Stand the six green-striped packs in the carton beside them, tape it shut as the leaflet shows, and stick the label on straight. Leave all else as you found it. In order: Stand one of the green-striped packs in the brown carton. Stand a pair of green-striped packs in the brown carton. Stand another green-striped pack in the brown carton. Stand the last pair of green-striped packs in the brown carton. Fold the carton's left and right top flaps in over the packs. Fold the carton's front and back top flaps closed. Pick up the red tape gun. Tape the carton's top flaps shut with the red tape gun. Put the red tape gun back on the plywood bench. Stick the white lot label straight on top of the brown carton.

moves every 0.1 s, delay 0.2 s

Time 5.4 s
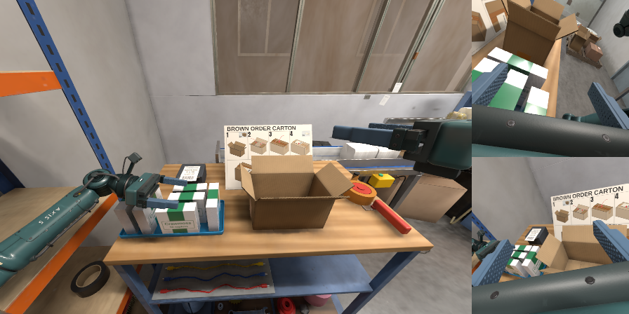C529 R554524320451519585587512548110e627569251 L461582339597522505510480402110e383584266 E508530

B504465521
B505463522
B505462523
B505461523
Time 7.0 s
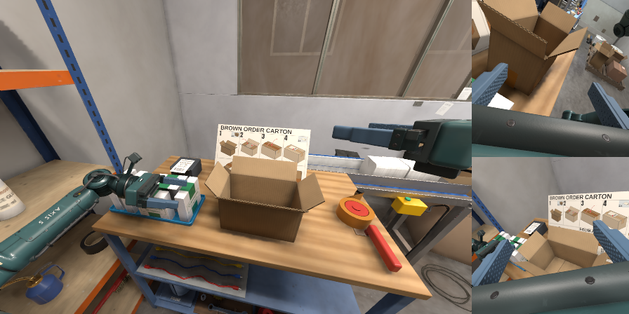C529 R554524320451519585587512548110e627569251 L461582339597522505510480402110e383584266 E508530

B501494504
hold
hold
hold
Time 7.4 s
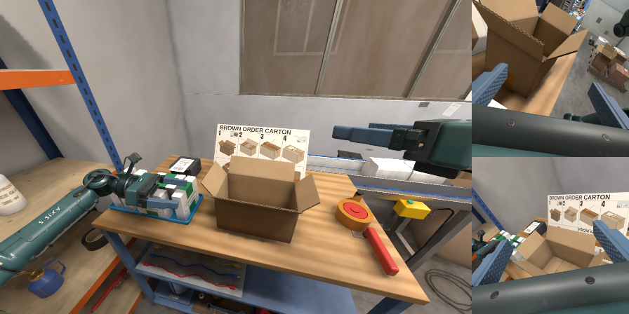C529 R554524320451519585587512548110e626569251 L461581339597522505510480402110e383584266 E508530

hold
hold
hold
hold
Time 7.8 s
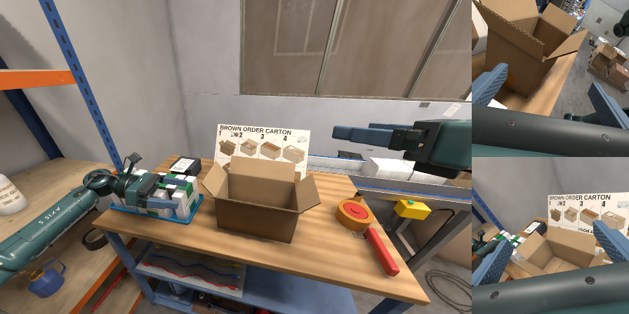C529 R554524320451519585587512548110e627569251 L461582339597522505510480402110e383584266 E508530

L500500500500501501500
L501500501501502502500
L501501501502503503500e500495507
L501501501503504504500e498491509
L500501502504506506500
